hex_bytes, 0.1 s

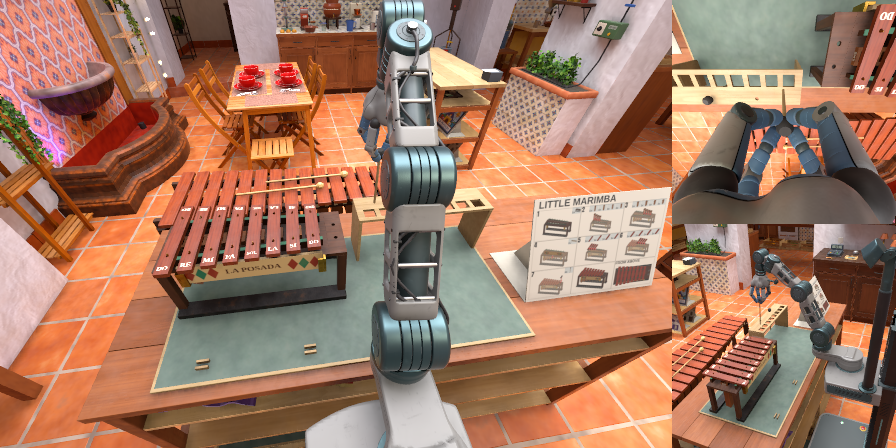R 110 336 620, 0 99 10, -80 -6 60, 17, tips 0 -16 157, 17 0 157, 0 21 157, -19 0 156. Base. Head -8 43. Camera 723, 0 68 73, 100 0 0

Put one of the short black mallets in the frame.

90387C7F9814828803FBD800800800800800800800800800800800800800800800800800
